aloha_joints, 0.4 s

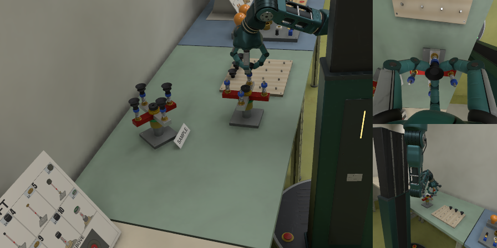R joints -105 -1 117 -31 -90 -134, 48 323 158, 0 0 -100, -61 -79 0, 22, tips 0 -20 136, 16 9 137, -16 9 137. Torso joints 813. Base. Camera -1213 316 877, 79 15 -59, 10 -99 -12
[-1.840, -0.023, 2.050, -0.534, -1.563, -2.344, 0.15, 0.000, -0.020, 0.136, 0.016, 0.009, 0.137, -0.016, 0.009, 0.137, 0.813, 0.000, 0.000, 0.000]

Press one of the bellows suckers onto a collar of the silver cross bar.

[-1.840, -0.027, 2.040, -0.535, -1.550, -2.336, 0.04, 0.000, -0.015, 0.133, 0.008, 0.004, 0.131, -0.008, 0.004, 0.131, 0.813, 0.000, 0.000, 0.000]
